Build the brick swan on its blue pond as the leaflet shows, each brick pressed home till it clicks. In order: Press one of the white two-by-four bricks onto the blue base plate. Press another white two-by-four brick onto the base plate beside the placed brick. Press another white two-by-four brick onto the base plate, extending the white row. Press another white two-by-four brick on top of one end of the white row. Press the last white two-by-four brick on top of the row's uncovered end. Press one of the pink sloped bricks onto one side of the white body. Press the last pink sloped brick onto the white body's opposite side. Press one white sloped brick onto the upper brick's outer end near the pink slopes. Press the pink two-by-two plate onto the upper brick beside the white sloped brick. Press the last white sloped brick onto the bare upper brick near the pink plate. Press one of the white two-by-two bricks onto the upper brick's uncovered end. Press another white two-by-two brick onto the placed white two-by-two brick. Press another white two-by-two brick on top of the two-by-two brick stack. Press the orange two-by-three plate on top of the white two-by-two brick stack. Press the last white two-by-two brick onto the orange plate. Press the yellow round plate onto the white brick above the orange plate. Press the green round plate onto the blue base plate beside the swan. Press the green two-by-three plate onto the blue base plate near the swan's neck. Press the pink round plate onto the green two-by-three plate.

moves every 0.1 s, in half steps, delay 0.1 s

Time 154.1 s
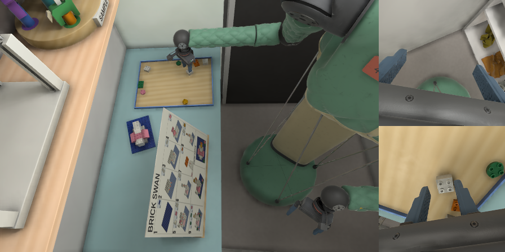C565 R474749454500600500438500578040e598692447 L593768250468586461422499563110e734696267

R508514510
hold
hold
R500502500
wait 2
R499502498e497506493
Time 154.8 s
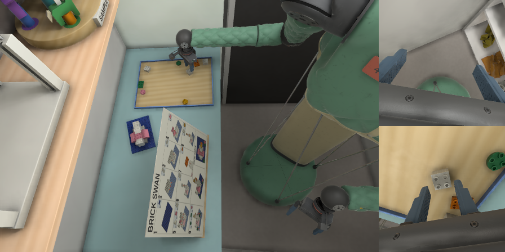C565 R476751456500600500440500580040e600692446 L593768250468586461422500563110e734696267

R497504497
hold
hold
hold
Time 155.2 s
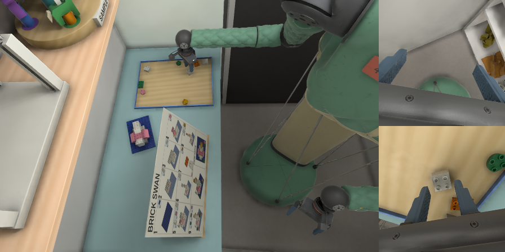C565 R475751455500600500440500580040e600693445 L593768250468586461422500563110e734696267

R500512500
R500524500
R499530498
R499530498
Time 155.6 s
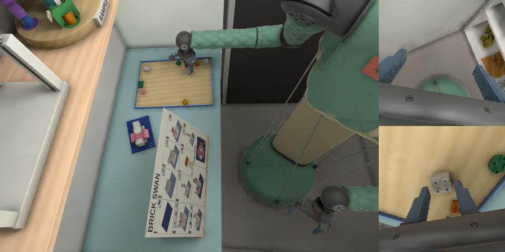C565 R475754456500600500440500580040e600693445 L593768250468586461422500563110e734696267

R500528500
R502520499
R501512497
hold
